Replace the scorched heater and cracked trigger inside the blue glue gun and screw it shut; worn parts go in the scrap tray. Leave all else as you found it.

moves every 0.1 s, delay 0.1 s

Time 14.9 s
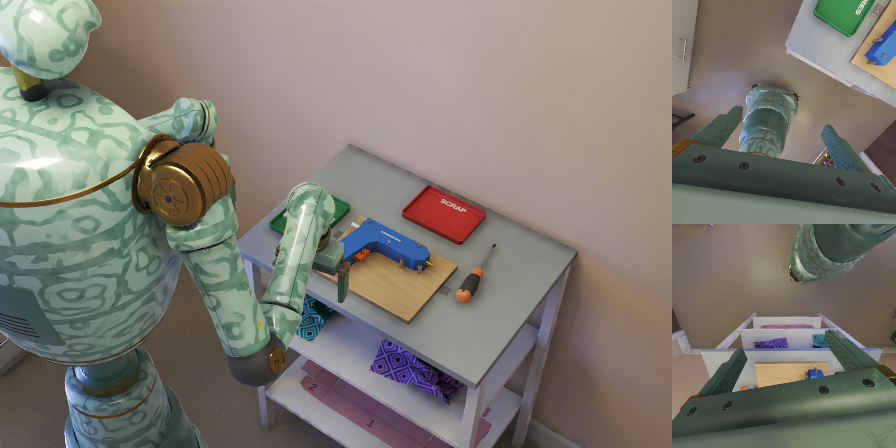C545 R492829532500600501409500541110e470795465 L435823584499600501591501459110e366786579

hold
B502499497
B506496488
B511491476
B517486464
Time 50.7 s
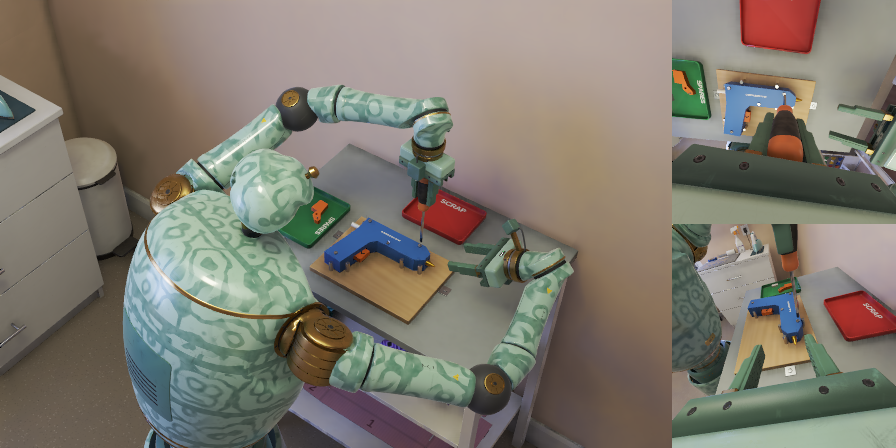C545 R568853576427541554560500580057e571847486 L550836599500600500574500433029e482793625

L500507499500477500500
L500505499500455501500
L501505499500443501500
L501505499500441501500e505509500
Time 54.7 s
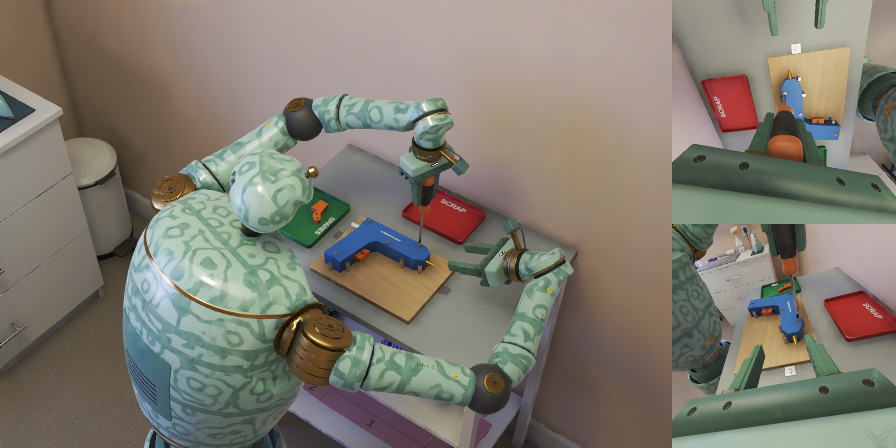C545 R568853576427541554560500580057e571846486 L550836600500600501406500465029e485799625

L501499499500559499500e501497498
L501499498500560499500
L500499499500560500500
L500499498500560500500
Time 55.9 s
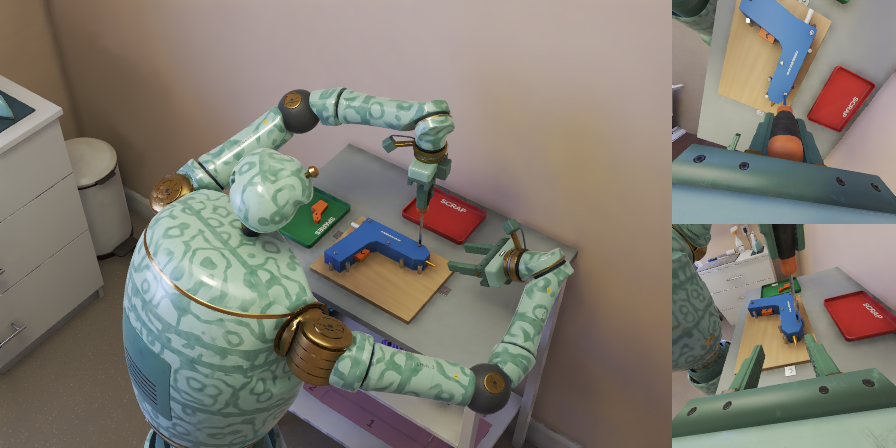C545 R568853576427541554560500580057e570846486 L551836599500600500561500579029e483792623

L498501499500560499500
L498502499500556500500e498501502
L498505500500536500500
L499507500500510500500
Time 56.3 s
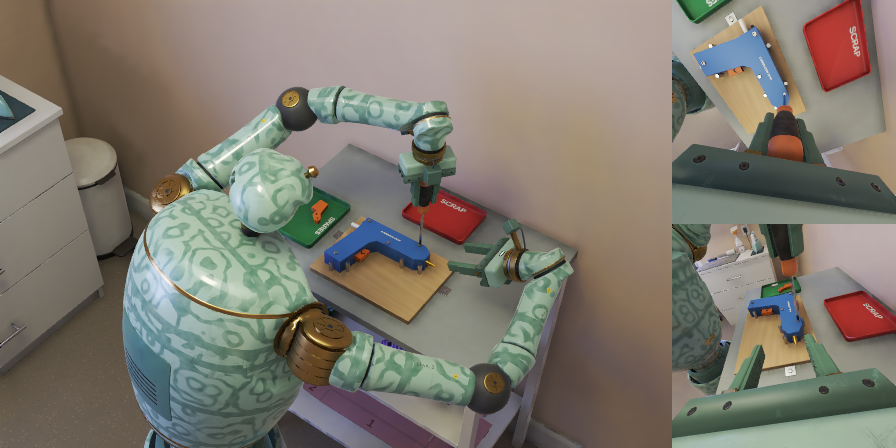C545 R567854576427541554560500580057e571847486 L550837599500600501600500510029e483792624

L500505500500478500500
L501505500500454501500
L502505500500442501500
L501504500500439501500
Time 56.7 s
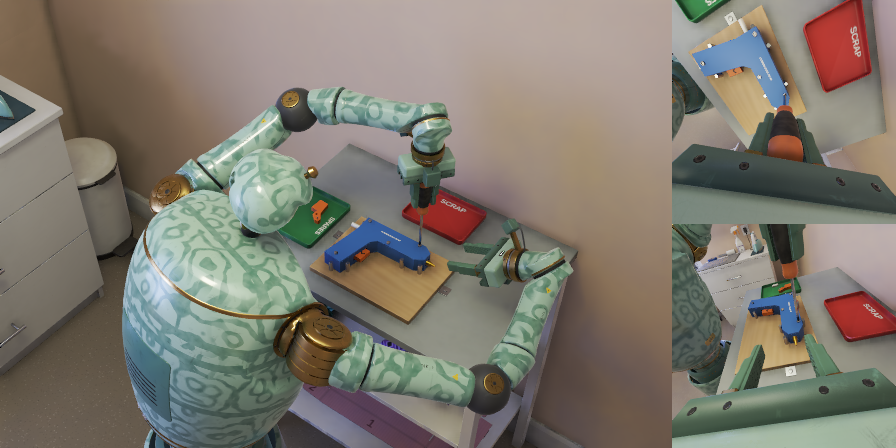C545 R567853576427541554560500580057e571847486 L550837599500600500589500545029e483793623

L501504501500439500500
Re500499500 L501505501500439500500e503510504
L501504501500439501500
L501504502500439501500
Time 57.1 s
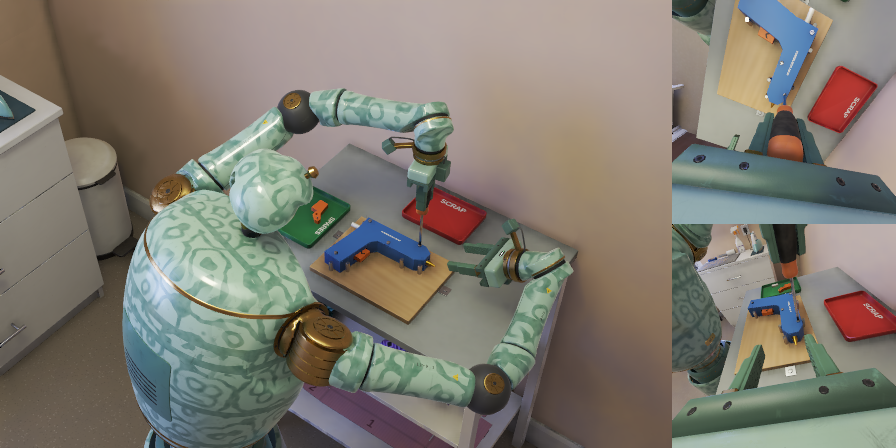C545 R567853576427541554560500580057e571847486 L551837599500600500523500597029e484795624

L500504502500438500500
L500504502501438500500
L500504502501439501500
L500504502501439501500
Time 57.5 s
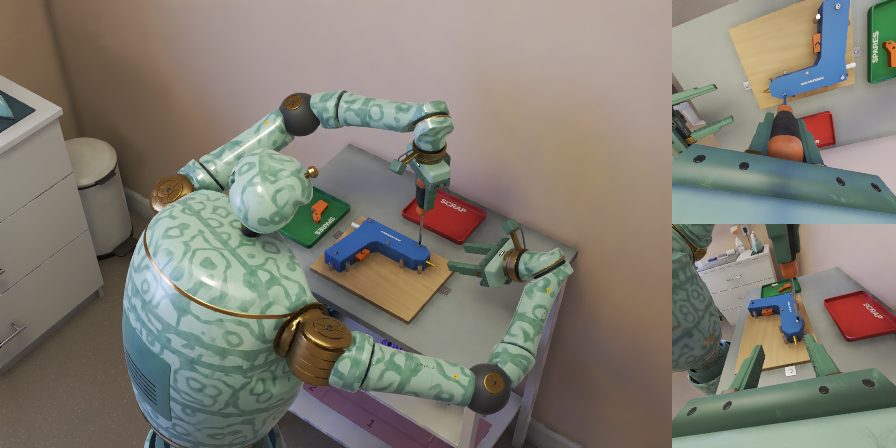C545 R567853576427541554560500580057e571847486 L551837600500600500441500581029e484797625

L499504502501439501500e501511504
L498504502501439500500
L498504502500438501500
L498504502500438501500
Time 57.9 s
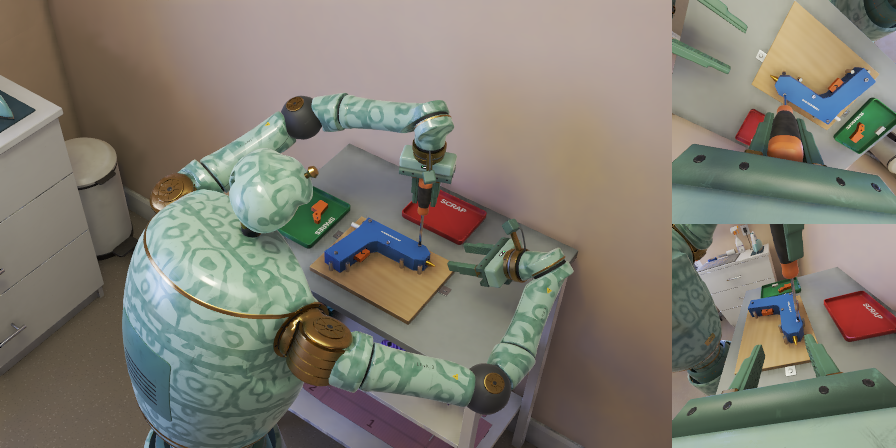C545 R567853576427541554560500580057e570846486 L551837600500600500400500508029e485800626

L498504501500439501500
L498504500501439501500
L498504500501438501500
L498504500500438501500e505513501
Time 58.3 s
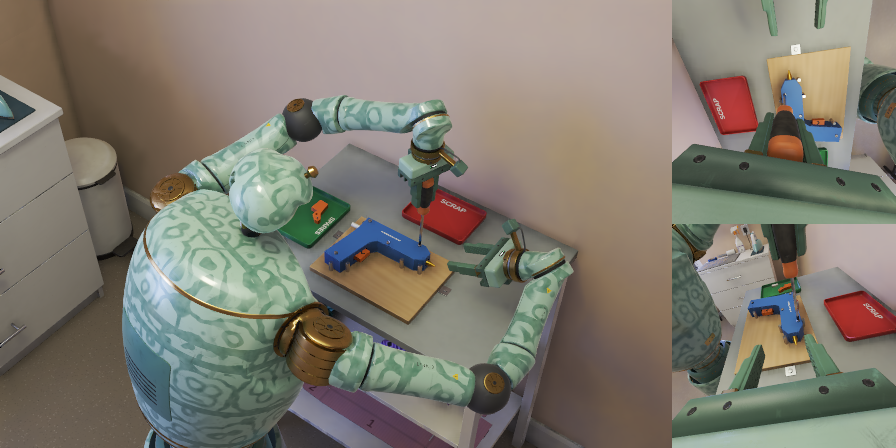C545 R567853576427541554560500580057e570846486 L550837600501600500430501429029e485802627

L498504500500439501500
L499504500500443501500
L499504500500463501500
L499504500500484501500
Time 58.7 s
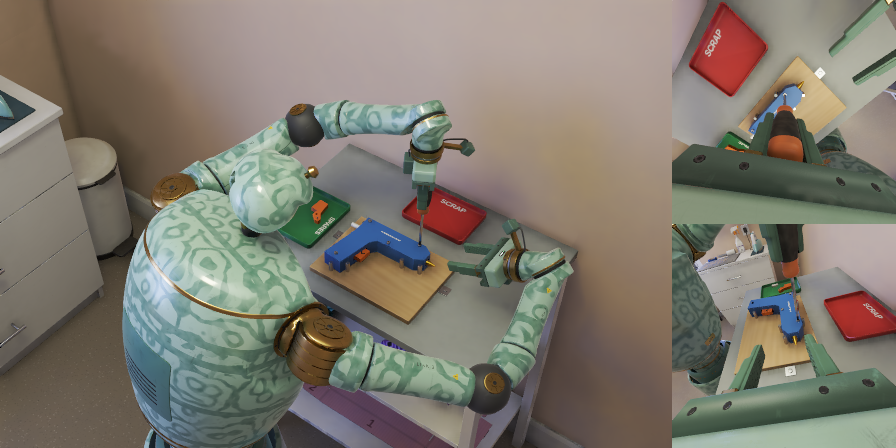C545 R567853576427541554560500580057e570846486 L550837600500600500503500400029e487806627

hold
hold
L500499500
L500495500500503501500
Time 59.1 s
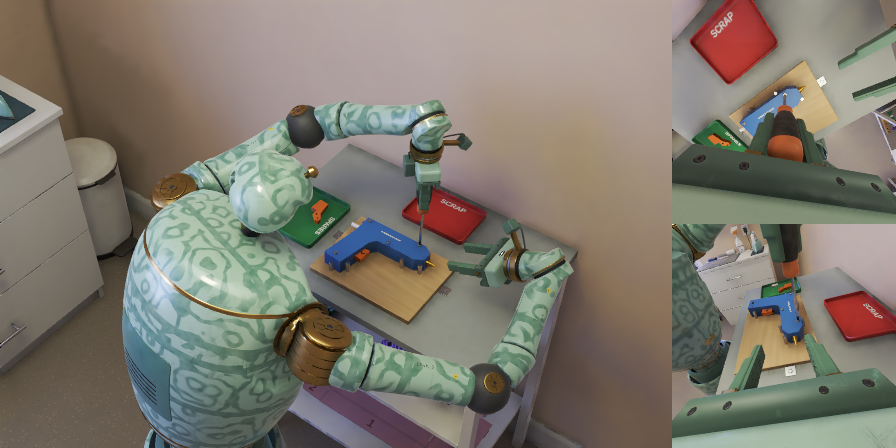C545 R567853576427541554560500580057e571846486 L550837600500600500509500400029e487806627

L499494500500523500500
L499495500500546499500
L500498501500557499500
L501499501500559500500
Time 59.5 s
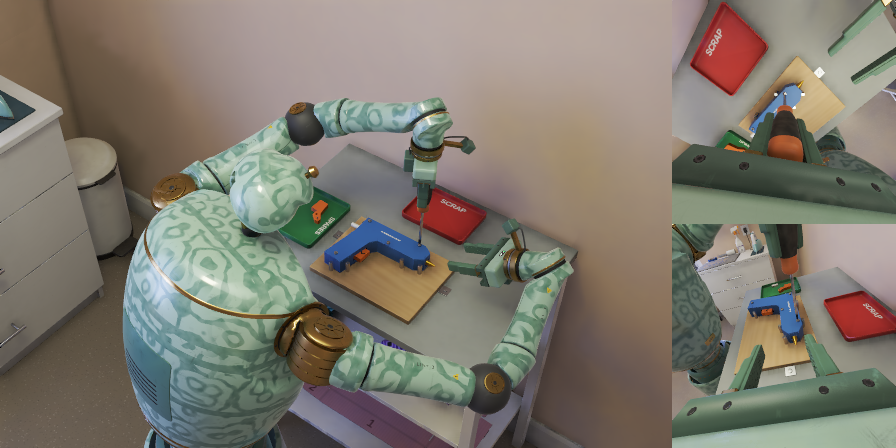C545 R567853576427541554560500580057e571846486 L550835600500600500466500406029e486802626

L501499501500560500500
L501499500500560500500
L501499500500560499500
L501499499500560499500e500498499
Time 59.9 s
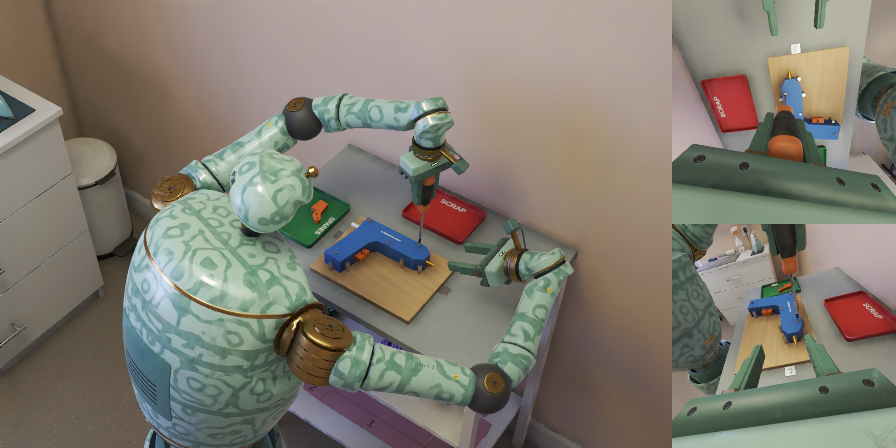C545 R568853576427541554560500580057e571846486 L550836601499600501407500465029e485798625

L500499499500560499500
L500500499500559500500
L500499499500559500500
L500499498500560500500
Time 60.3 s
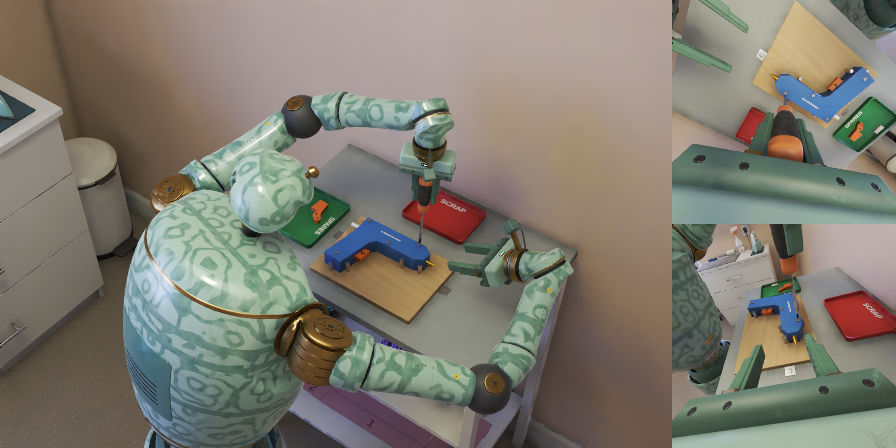C545 R568853576427541554560500580057e571847486 L551836600500600501412499548029e484797624

L500499498499560500500
L500499498499560500500
L499499498500560499500
L499499498500560499500
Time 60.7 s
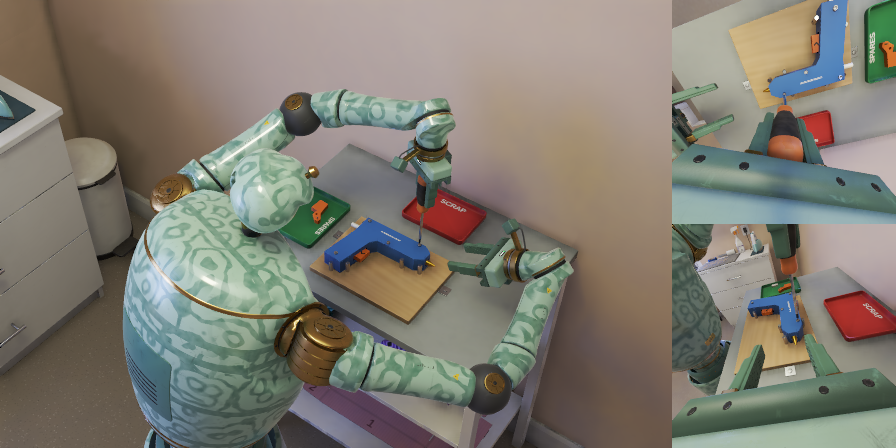C545 R568853576427541554560500580057e571847486 L551836600500600500480500598029e484794623

L499499498499560500500
L498499498499560500500
L498499499500560499500
L497499500500560499500
